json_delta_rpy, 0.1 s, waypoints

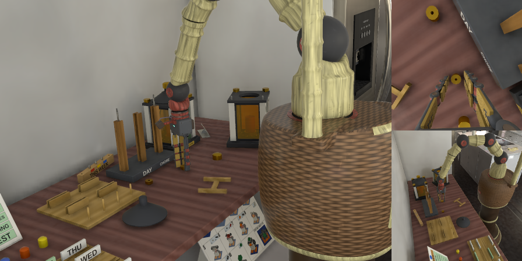R 618 -95 25, 0 0 -100, 90 -43 0, 41. Base. Camera -476 1175 697, 60 -74 -31, -79 -61 -7

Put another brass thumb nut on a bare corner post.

{"arm": {"position": {"x": -0.4, "y": 0.4, "z": -2.2}, "rotation": {"roll": -0.3, "pitch": -0.2, "yaw": -0.4}}, "base": {"forward": 0.0, "left": -0.2, "turn_left": 0.0}}
